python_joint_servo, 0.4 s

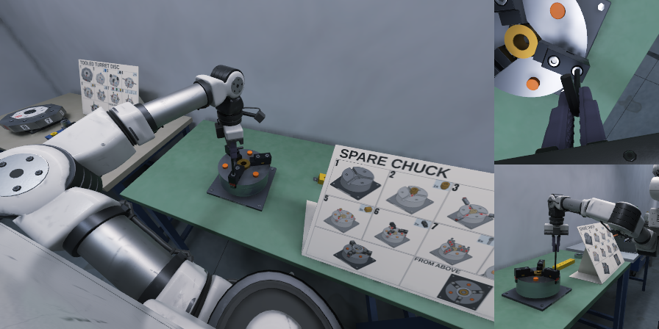R joints -89 111 78 108 66 95 -149, 626 223 256, 0 0 -100, -81 -59 0, 8. Torso joints 667. Base. Camera 247 29 613, 67 25 -70, 35 -94 0
arm.servo_j([-1.545, 1.944, 1.353, 1.883, 1.148, 1.650, -2.601])
arm.gripper.move(0.008)
torso.move(0.667)
base.move(0.000, 0.000, 0.000)

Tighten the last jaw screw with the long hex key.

arm.servo_j([-1.525, 1.834, 1.280, 1.897, 1.223, 1.751, -1.766])
arm.gripper.move(0.000)
